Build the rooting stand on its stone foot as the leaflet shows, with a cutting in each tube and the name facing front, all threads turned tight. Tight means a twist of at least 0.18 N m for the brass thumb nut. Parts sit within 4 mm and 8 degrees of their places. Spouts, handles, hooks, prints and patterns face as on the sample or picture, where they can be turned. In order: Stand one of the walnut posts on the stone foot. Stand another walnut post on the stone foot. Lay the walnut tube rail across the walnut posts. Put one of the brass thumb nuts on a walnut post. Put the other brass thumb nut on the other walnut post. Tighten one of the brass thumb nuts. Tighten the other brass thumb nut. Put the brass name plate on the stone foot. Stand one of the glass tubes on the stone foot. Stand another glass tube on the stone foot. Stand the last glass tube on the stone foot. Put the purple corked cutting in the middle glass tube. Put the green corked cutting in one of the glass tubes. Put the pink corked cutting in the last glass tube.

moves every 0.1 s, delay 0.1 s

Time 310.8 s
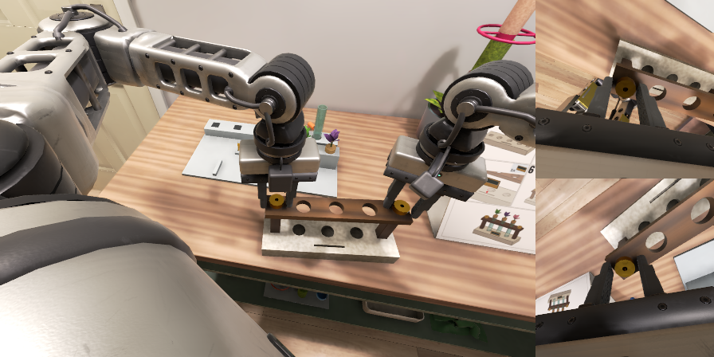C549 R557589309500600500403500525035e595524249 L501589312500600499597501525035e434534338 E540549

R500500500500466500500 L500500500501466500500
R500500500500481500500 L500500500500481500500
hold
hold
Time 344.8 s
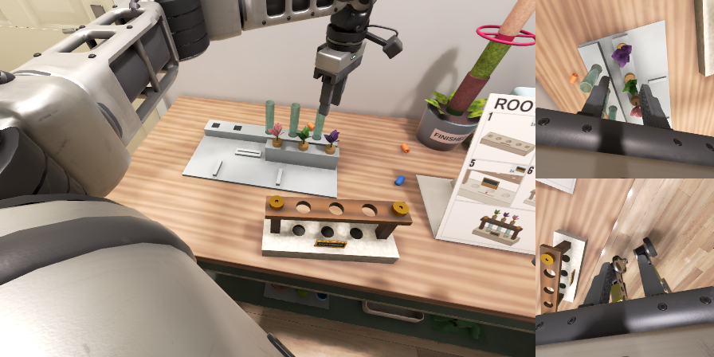C549 R578566271500600500551500414036e612504208 L532575374500600499443499418042e469525340 E540549

L504507540501488500500
L503519529501491500500
L502525517501494500500
L502523507
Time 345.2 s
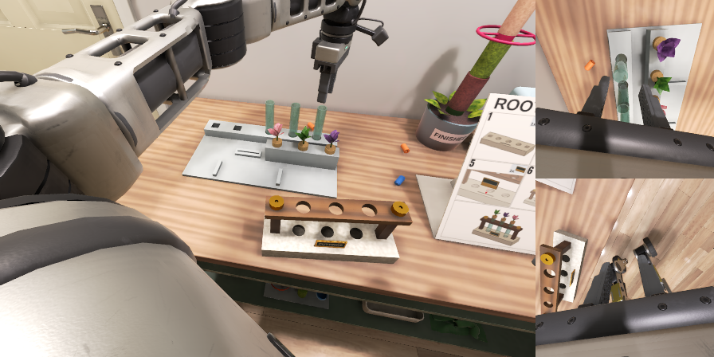C549 R578566271500600500551500414036e612504208 L533581386500600499456499410042e479527338 E540549

L501514501
L500506500
hold
hold
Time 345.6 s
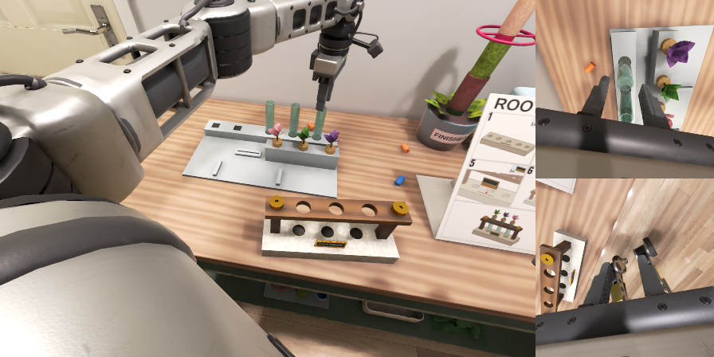C549 R578566271500600500551500414036e612504208 L533586387500600500457500410042e481530337 E540549

L501510500
L501519499
L500520499501499500500
L500515500
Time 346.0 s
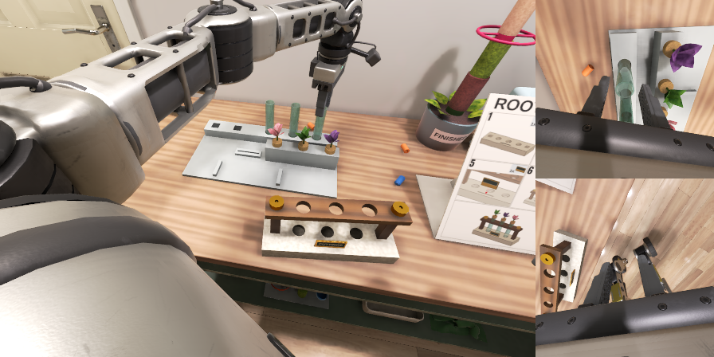C549 R578566271500600500551500414036e612504208 L533592387500600500457500410042e481533337 E540549

L500508500500500500500
L500503500
hold
L500500500500500500480
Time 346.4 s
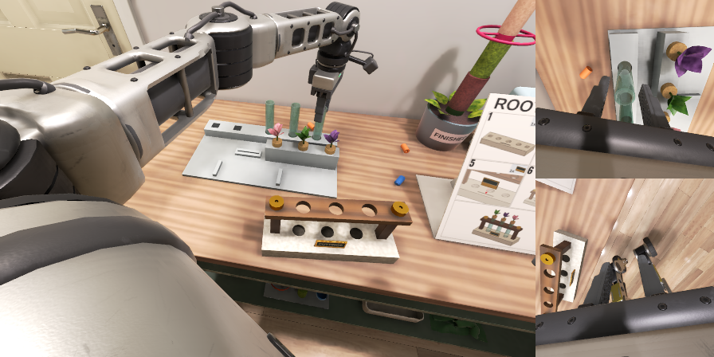C549 R578566271500600500551500414036e612504208 L533594387500600500457500410042e481534337 E540549

hold
hold
hold
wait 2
L500490500
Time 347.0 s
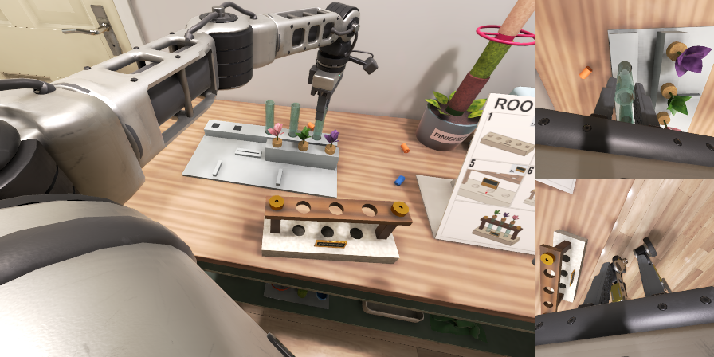C549 R578566271500600500551500414036e612504208 L533594387500600500457500410024e481534337 E540549

L500480500
L500473500
L500469500
L500466500
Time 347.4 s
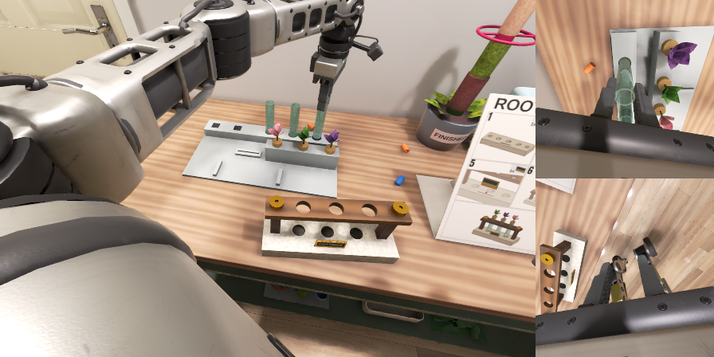C549 R578566271500600500551500414036e612504208 L533585387500600500457500410024e481530338 E540549

L500466498
L498464489
L496463479500499500500
L494471466500498500500
